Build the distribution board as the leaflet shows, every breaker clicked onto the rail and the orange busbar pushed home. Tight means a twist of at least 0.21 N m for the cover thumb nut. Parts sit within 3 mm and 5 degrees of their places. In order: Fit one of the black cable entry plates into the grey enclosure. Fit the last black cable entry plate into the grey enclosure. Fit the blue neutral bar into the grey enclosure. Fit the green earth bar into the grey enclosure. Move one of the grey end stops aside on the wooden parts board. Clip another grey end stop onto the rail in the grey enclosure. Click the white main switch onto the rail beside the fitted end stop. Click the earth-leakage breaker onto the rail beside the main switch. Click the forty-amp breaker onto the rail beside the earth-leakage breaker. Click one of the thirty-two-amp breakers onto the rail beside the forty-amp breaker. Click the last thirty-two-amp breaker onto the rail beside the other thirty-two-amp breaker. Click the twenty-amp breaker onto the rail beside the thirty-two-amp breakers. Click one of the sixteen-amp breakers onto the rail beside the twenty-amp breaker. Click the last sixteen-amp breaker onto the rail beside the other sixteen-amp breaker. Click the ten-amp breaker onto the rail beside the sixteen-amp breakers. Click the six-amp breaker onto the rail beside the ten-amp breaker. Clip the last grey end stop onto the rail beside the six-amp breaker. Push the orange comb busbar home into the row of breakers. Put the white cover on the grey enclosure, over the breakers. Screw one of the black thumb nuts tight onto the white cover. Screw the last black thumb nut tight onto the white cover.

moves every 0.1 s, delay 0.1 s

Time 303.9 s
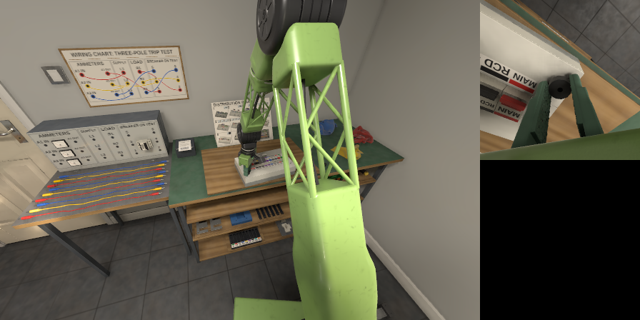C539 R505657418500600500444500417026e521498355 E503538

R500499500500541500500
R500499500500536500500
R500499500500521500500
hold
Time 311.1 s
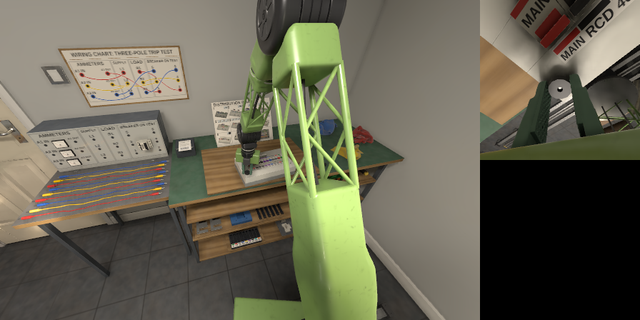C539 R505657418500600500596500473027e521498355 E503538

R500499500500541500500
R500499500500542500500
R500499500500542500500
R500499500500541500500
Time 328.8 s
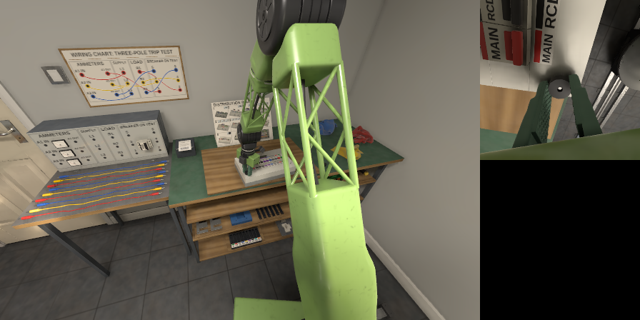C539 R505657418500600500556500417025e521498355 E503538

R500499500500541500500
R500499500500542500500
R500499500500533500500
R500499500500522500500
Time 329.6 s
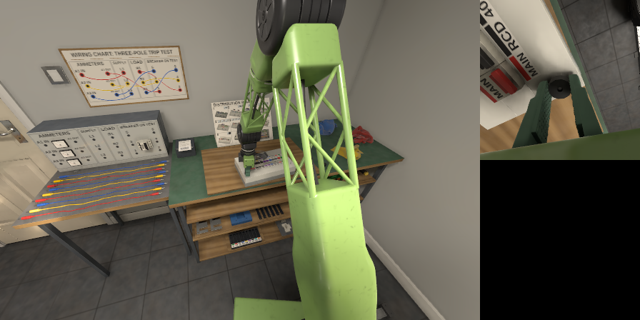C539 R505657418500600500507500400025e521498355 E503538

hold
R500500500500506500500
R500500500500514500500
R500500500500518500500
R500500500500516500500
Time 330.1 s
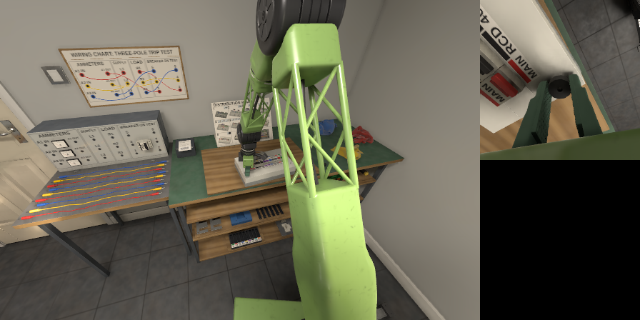C539 R505657418500600500496500400025e521498355 E503538

R500500500500510500500
R500500500500505500500
hold
hold
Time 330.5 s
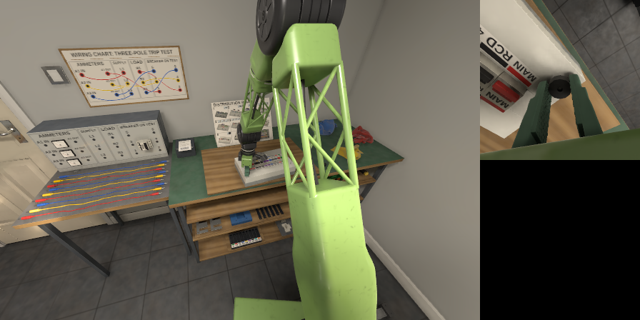C539 R505657418500600500486500401026e521498355 E503538

R500500500500502500513
hold
hold
hold
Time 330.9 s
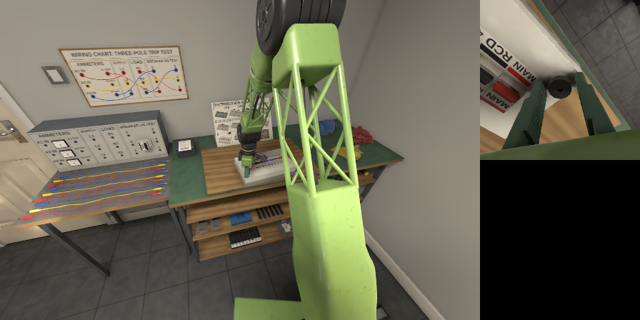C539 R505657418500600500484500401039e521498355 E503538

R500495500500499500500
R500486500500497500500
R503478501500495500500
R509475503500494500500
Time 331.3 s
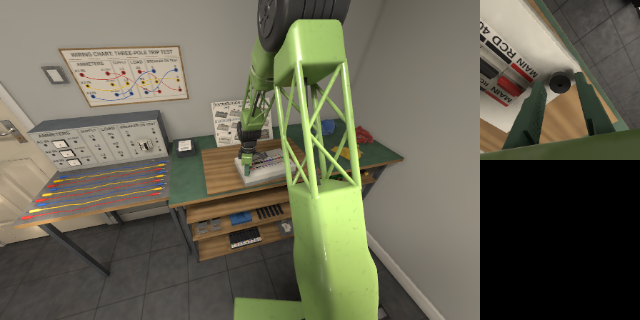C539 R505653418500600500487500401039e521497353 E503538

R522477507500490500500
R537482512500483500500
R547489517500478500500
R551494518500476500500
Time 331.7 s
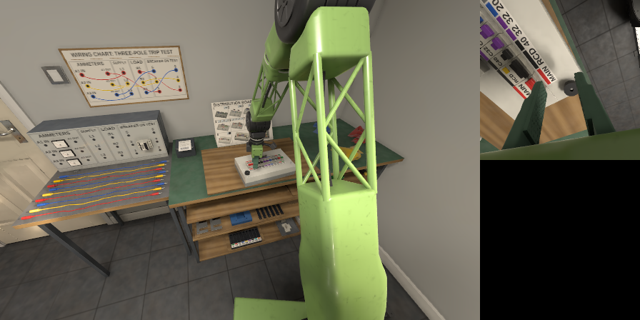C539 R517644422500600500507500400039e528492348 E503538

R552498518500475500500
R553501518500475499500
R553502518500475499500
R552504518500475500500
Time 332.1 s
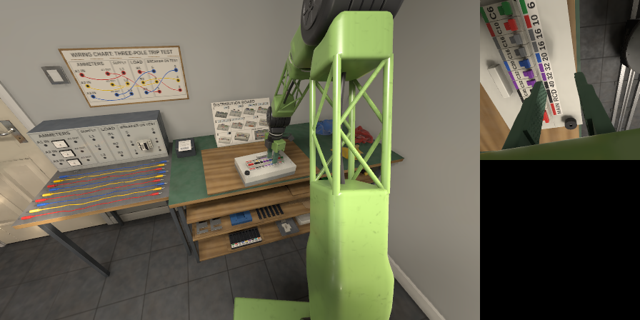C539 R540644429500600500543500410039e541494352 E503538

R552505518500476500500
R552506518500476499500
R552507518501475499500
R552508518501475500500
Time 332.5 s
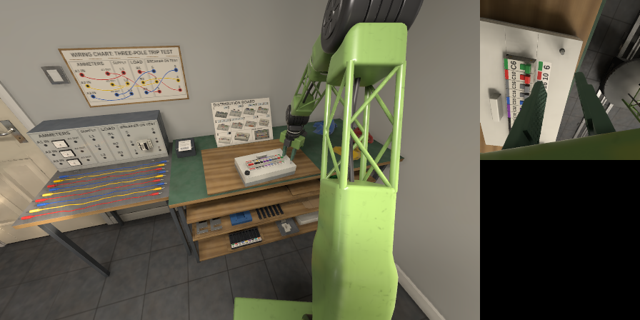C539 R562646437500600500573500432039e553498358 E503538

R552509518500476500500
R552510518500476499500
R551511518500475499500
R551512517500475499500
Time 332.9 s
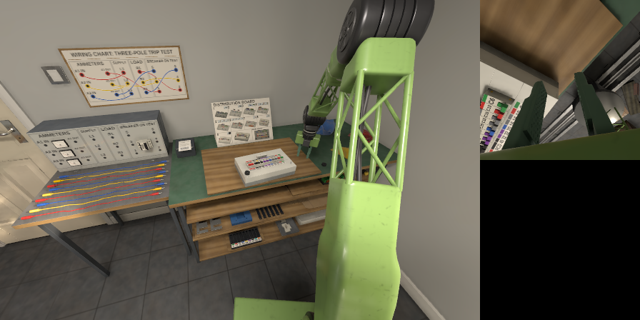C539 R585650445500600500593500463039e567504364 E503538

R551514517501476500500
R550516517501477500500
R549517517500477499500
R547520517500478499500
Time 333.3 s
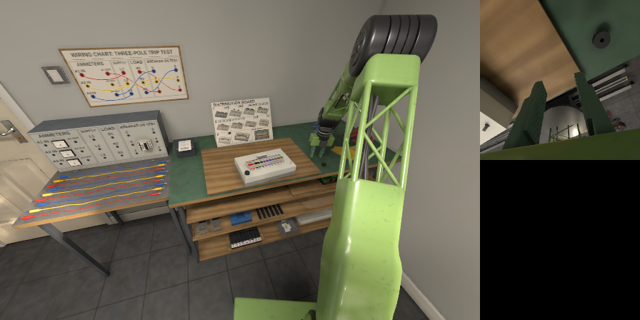C539 R607656452499600500600501499039e580513371 E503538

R540522514501481500500
R530522510501486500500
R517520507500491499500
R508516503
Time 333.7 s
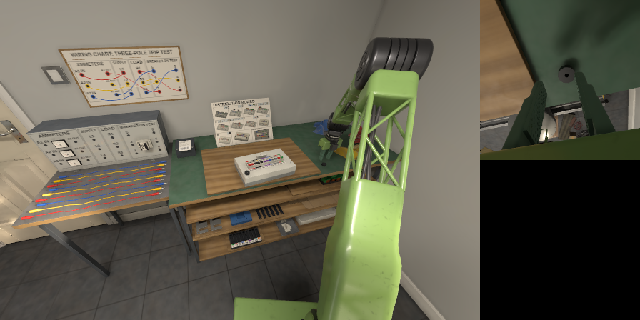C539 R623667458500600500597500525039e593525379 E503538

R502510501
R500506500
hold
hold
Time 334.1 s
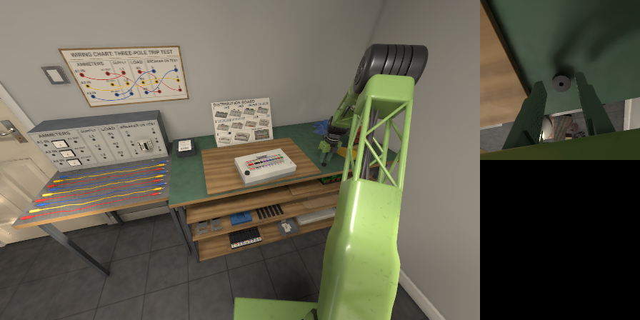C539 R624670458500600500597500526039e593526380 E503538

hold
R501506496501501500500
R501511493
R501512495500501501500
R500511498
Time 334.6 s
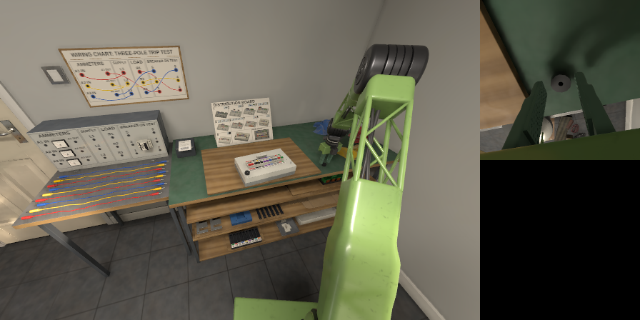C539 R624673456500600501597500525039e594527381 E503538

R501508500
R500505500
hold
R500501500
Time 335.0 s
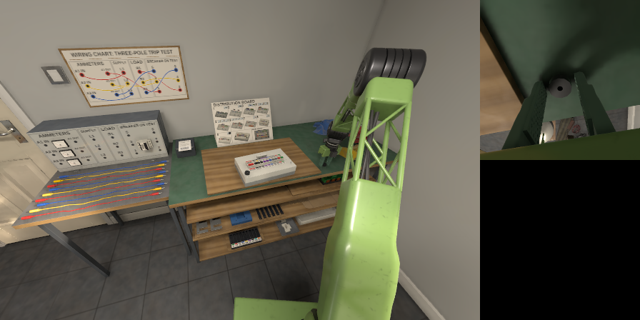C539 R624676456499600500597501524039e595529382 E503538

hold
hold
R500500500500500500480
hold
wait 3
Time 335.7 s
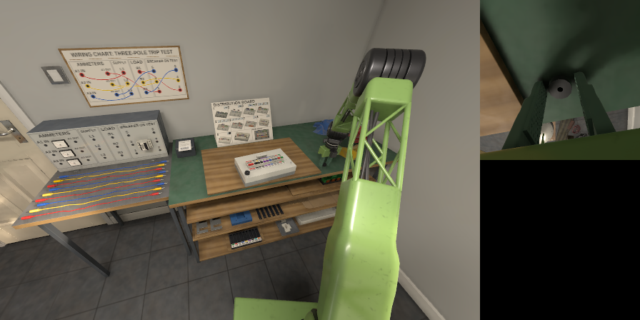C539 R624676456499600500597501524032e595529382 E503538

hold
hold
hold
R500495500
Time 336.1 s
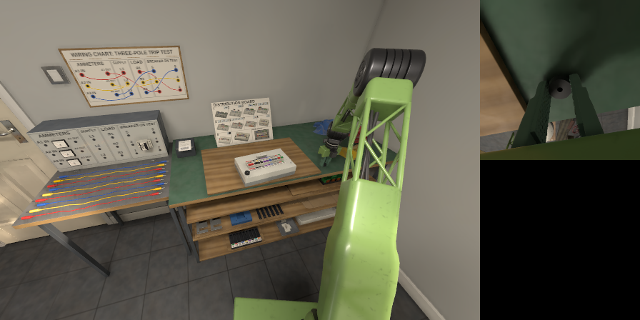C539 R624676456499600500597501524027e595529382 E503538

R499487500500499500490
R494479498500494500500
R487475495500484500500
R481475493500477500500
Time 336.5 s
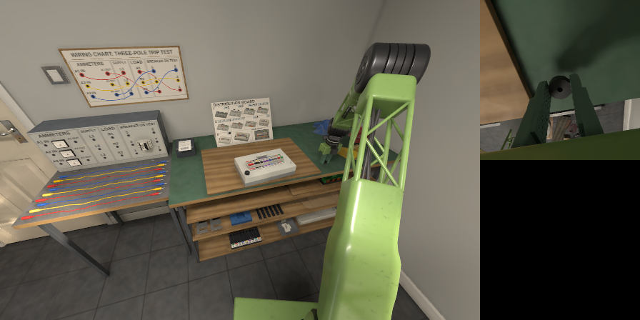C539 R622668455499600500594500535027e592524378 E503538

R478478492500473500500
R477483492500471500500
R476485492500471500500
R475486492500471500500
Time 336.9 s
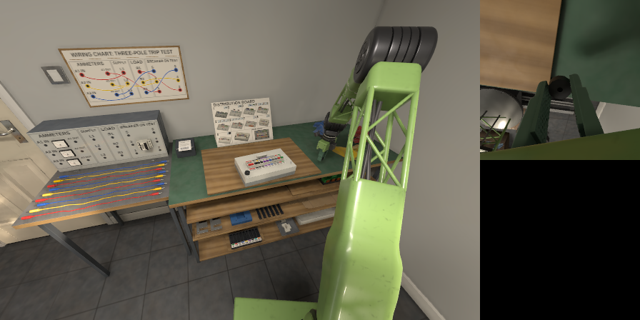C539 R613661452499600501574500567027e587518374 E503538

R476487492500471500500
R476488492500471500500
R476489492500471500500
R476489491499471500500
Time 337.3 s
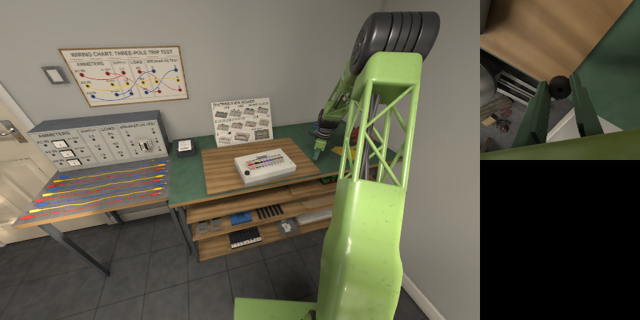C539 R602655449500600501539499592027e580511370 E503538

R476490492499471500500
R476491492500471500500
R476492492500471500500
R476493493500471501500
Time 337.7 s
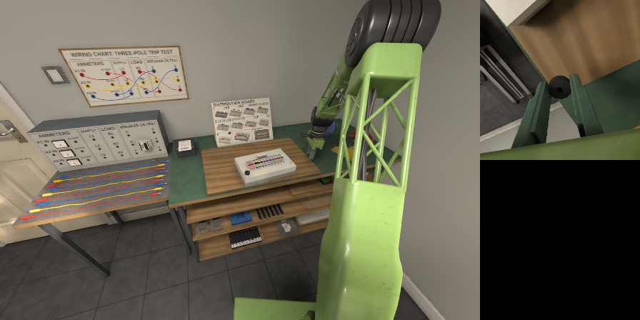C539 R592651445500600500495500600027e573507366 E503538

R476493492500471501500
R477493491500471500500
R476494492500471500500
R476496492500471500500
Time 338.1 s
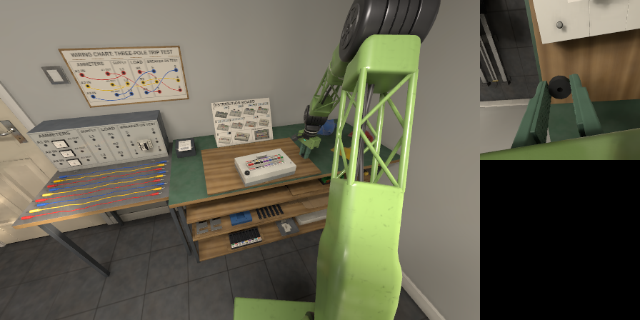C539 R580648441500600500448500585027e565502362 E503538

R476496492500471500500
R476498492500471500500
R478501493500473500500
R481504494500477500500
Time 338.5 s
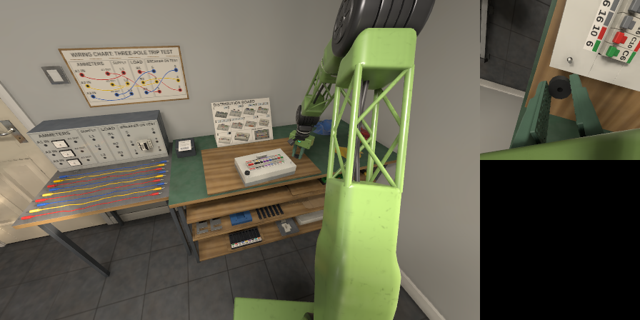C539 R571647438500600500420500560027e561500360 E503538

R485508495499482500500
R490510497499488501500
R496511499500495501500
R500509499
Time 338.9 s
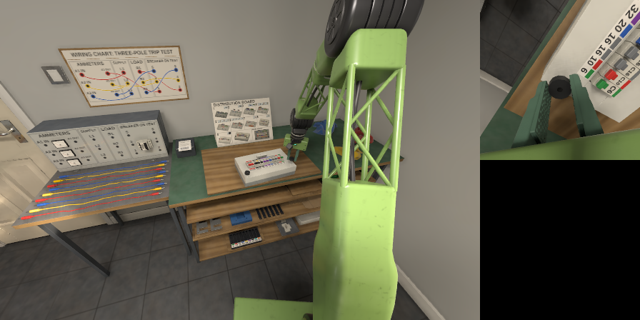C539 R565650437499600499408500539027e557500361 E503538

R500506500
R500503500
R500501500
hold
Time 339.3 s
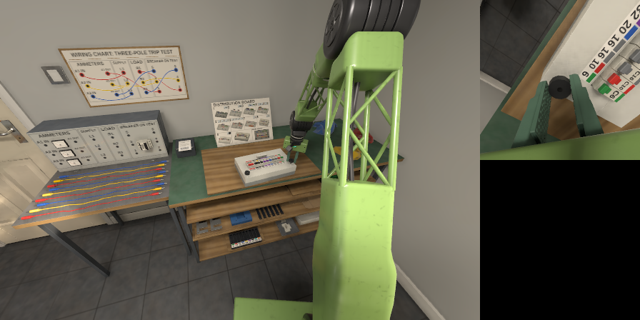C539 R565653436499600500408499539027e557501362 E503538

hold
R501501501
R501501503
R502502505
R502502505
R502502504501499499500
